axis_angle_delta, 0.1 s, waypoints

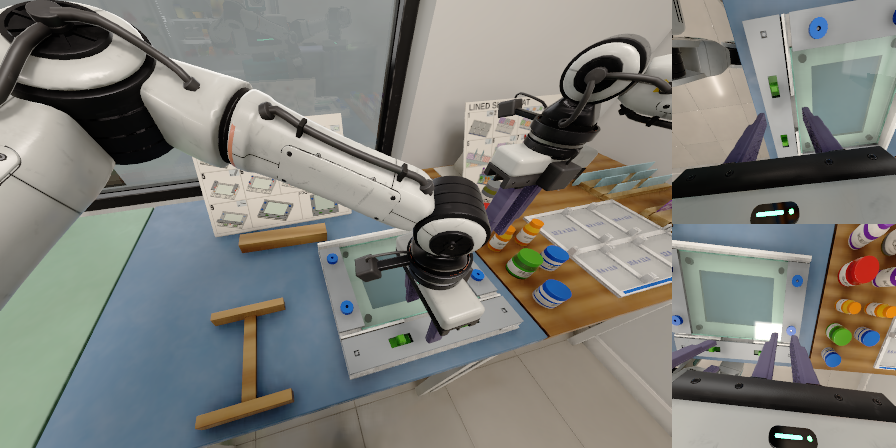R 461 -297 182, 0 0 -100, 22 -98 0, 22. L 323 -150 97, 5 -19 -98, 96 27 0, 63. Base. Camera 151 2 497, 71 2 -71, 2 -100 0

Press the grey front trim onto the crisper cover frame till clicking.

right position: 0.0 0.1 -0.1; rotation: -0.88 0.47 0.02 0.1
left position: 0.0 9.6 1.5; rotation: -0.79 -0.29 -0.55 1.0
base: 0.0 0.0 0.0
